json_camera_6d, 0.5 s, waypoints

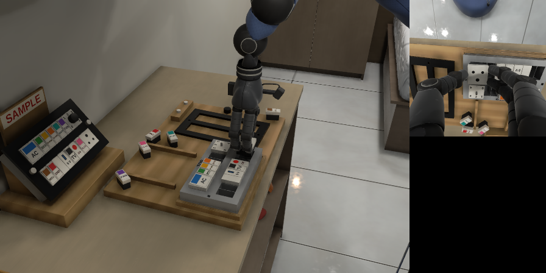R 107 6 1084, 2 84 54, -34 51 -79, 40, tips 0 -32 177, 15 31 178, -15 31 178. Base. Camera 697, -1 -84 -54
{"arm": {"position": [0.107, 0.006, 1.084], "rotation": [0.940, 0.170, -0.296, -0.341, 0.509, -0.790], "gripper": 0.040, "thumb": [0.000, -0.032, 0.177], "index": [0.015, 0.031, 0.178], "middle": [-0.015, 0.031, 0.178]}, "base": [0.000, 0.000, 0.000]}

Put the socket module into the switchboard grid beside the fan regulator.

{"arm": {"position": [0.107, 0.011, 1.086], "rotation": [0.936, 0.183, -0.301, -0.352, 0.499, -0.792], "gripper": 0.025, "thumb": [0.000, -0.018, 0.172], "index": [0.015, 0.020, 0.175], "middle": [-0.015, 0.021, 0.175]}, "base": [0.000, 0.000, 0.000]}
